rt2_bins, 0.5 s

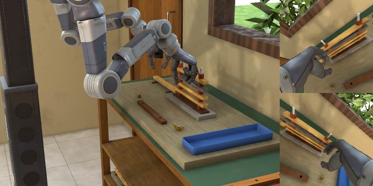R 469 -118 193, -2 7 -100, 100 -3 -2, 32, tips 15 23 124, 24 70 125, 7 70 125, -10 40 66, -22 39 59. L 475 113 193, -3 -7 -100, -100 3 3, 32, tips 15 -23 124, 23 -70 125, 6 -71 125, -10 -40 66, -22 -39 59. Base. Camera -256 -1491 675, 35 88 -32, 93 -38 -2

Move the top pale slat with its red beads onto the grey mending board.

0 186 127 173 128 128 128 169 128 128 128 128 128 128 128 128 128 128 128 128 128 128 128 187 126 173 128 128 128 171 128 128 128 128 128 128 128 128 128 128 128 128 128 128 128 128 128 128
